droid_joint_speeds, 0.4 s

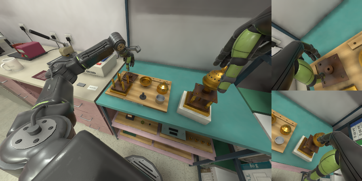R joints 138 28 -84 110 -77 97 -96, 358 -48 1196, 0 0 -100, 100 0 0, 96, tips 15 -12 123, 21 106 124, 4 106 125, -13 107 122, -28 104 102. L joints 76 60 -59 95 60 -81 40, 562 361 977, 0 1 -100, -99 -17 0, 42, tips 15 -19 124, 24 -76 125, 7 -75 125, -10 -40 66, -21 -39 60. Torso joints 357. Camera 92 42 1326, 60 35 -72, 50 -87 0

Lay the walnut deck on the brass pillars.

[0.00, 0.00, 0.00, 0.00, 0.00, 0.00, 0.00, 0.00, 0.000, 0.000, 0.000, 0.000, 0.000, 0.000, 0.000, 0.000, 0.000, 0.000, 0.000, 0.000, 0.000, 0.000, 0.000, -0.23, 0.03, -0.05, 0.03, -0.13, 0.24, 0.09, 0.57, 0.000, 0.000, 0.000, 0.000, 0.000, 0.000, 0.000, 0.000, 0.000, 0.000, 0.000, 0.000, 0.000, 0.000, 0.000, 0.000]
